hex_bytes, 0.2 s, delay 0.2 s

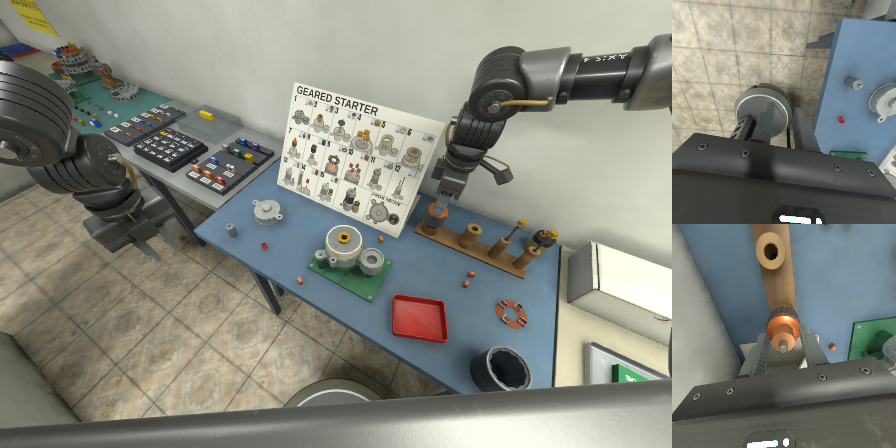R 259 453 427, 0 100 0, -45 0 -89, 42. L -342 421 274, 0 100 0, 65 0 76, 26. Base. Camera 563, 0 78 63, 100 0 0

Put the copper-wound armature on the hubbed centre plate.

7FE7FD7CF800800800CE8800800800800800800C45800800800
